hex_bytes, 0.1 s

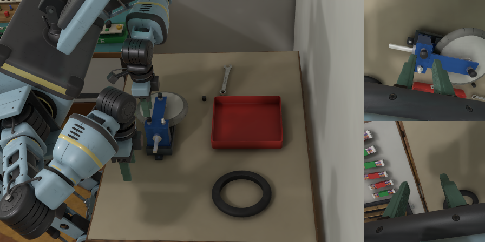R -227 1086 1064, -1 100 0, 9 0 100, 52. L -201 1154 1370, 0 100 0, 9 0 100, 28. Base. Camera 1322, -6 66 75, 100 9 0

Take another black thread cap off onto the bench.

8008008008008008008648037FF898800800800BFA800800800
